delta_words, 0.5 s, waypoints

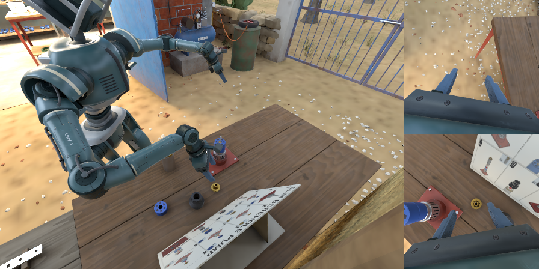R 36 612 437, 42 90 -4, -9 0 -100, 72. L 125 529 1073, 49 86 11, 23 -1 -97, 64. Base. Camera 725, 0 69 73, 100 1 0

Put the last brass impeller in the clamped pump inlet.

R right 3 down 40 near 11 cw 3 L right 0 B500500500
